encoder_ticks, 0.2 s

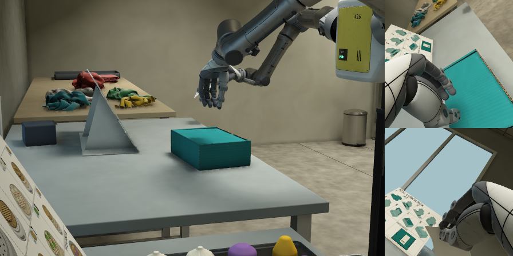R joints -40 97 -17 106 70 63 5, 446 -595 976, 82 27 -51, 47 21 86, 0, tips 17 43 134, 25 56 135, 7 55 134, -11 51 131. L joints 99 54 -120 91 -24 27 111, 630 94 974, 0 0 -100, -24 97 0, 24, tips 15 -31 134, 24 -70 135, 7 -71 135, -12 -71 131. Torso joints 728. Base. Camera 1063 1609 1182, -23 -96 -18, -97 23 0
1590,3148,1853,3251,2839,2769,2103,0,17,43,134,25,56,135,7,55,134,-11,51,131,3171,2661,681,3080,1780,2359,3309,24,15,-31,134,24,-70,135,7,-71,135,-12,-71,131,728,0,0,2048

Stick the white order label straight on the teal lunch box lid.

1595,3146,1850,3248,2836,2766,2106,0,14,49,132,24,53,134,6,52,132,-11,52,132,3171,2659,681,3077,1781,2360,3309,24,15,-30,135,24,-70,135,7,-70,135,-12,-72,131,728,-12,18,2034
